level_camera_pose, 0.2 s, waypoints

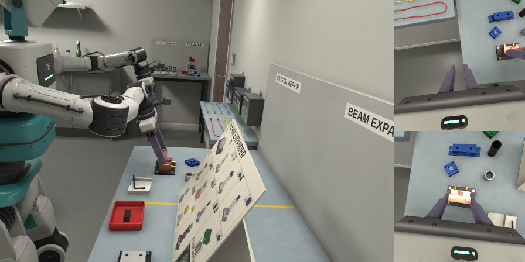R -100 437 1029, 34 93 16, 5 16 -99, 67. L -153 346 1274, 34 94 3, 7 0 -100, 26. Base. Camera 497, 2 31 95, 100 -6 0
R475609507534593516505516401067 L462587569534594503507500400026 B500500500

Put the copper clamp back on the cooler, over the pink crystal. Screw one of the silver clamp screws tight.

R475609508534593512505511401057 L462586569
